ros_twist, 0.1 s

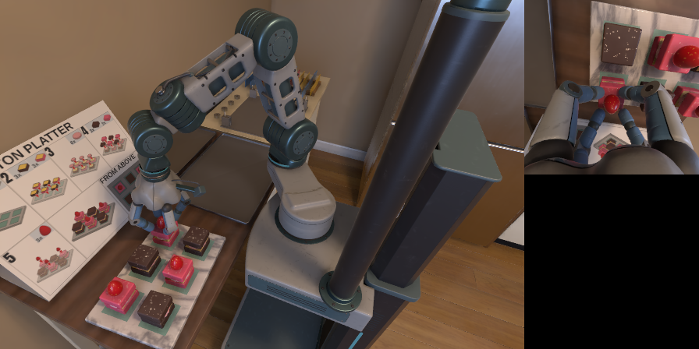R 388 156 86, 10 2 -100, 54 84 7, 41, tips 0 -30 157, 30 0 157, 0 30 158, -30 0 158. Base. Camera 19 500 645, 24 -72 -66, -93 -36 5

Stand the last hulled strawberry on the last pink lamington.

twist: {linear: {x: 0.000, y: 0.000, z: 0.050}, angular: {x: 0.00, y: 0.00, z: 0.00}}
gripper: {position: 0.043}
thumb: {thumb_x: 0.000, thumb_y: 0.000, thumb_z: 0.000}
index: {index_x: 0.000, index_y: 0.000, index_z: 0.000}
middle: {middle_x: 0.000, middle_y: 0.000, middle_z: 0.000}
ring: {ring_x: 0.000, ring_y: 0.000, ring_z: 0.000}
cmd_vel: {linear: {x: 0.000, y: 0.000}, angular: {z: 0.00}}
